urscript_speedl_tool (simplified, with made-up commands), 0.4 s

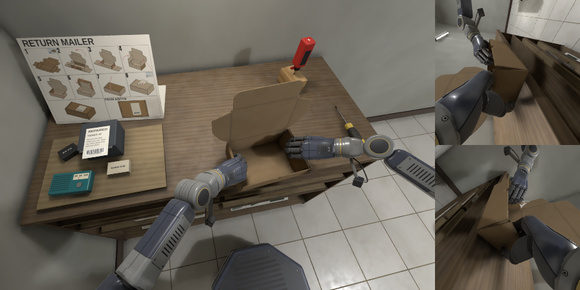R 286 622 326, -32 84 44, -95 -27 -18, 20, tips 14 30 123, 21 64 125, 4 66 126, -12 67 122, -27 69 110. L 62 627 270, -1 76 65, -99 10 -13, 14, tips 15 -32 124, 21 -61 125, 4 -61 125, -12 -62 122, -27 -64 109. Base. Camera 1473, 2 87 50, 100 -2 0

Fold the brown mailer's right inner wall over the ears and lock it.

right: speedl(in_tool([0.005, 0.006, 0.009, 0.56, -0.01, -0.32]), a=5)
right: rq_move(211)
right: set_thumb([0.000, 0.000, 0.000])
right: set_index([-0.002, -0.002, -0.002])
right: set_middle([0.000, 0.000, 0.000])
right: set_ring([0.000, 0.000, 0.000])
right: set_little([0.000, 0.000, 0.000])
left: speedl(in_tool([0.000, 0.000, 0.000, 0.00, 0.00, 0.00]), a=5)
left: rq_move(222)
left: set_thumb([0.000, 0.000, 0.000])
left: set_index([0.000, 0.000, 0.000])
left: set_middle([0.000, 0.000, 0.000])
left: set_ring([0.000, 0.000, 0.000])
left: set_little([0.000, 0.000, 0.000])
set_base([0.000, 0.000, 0.000])
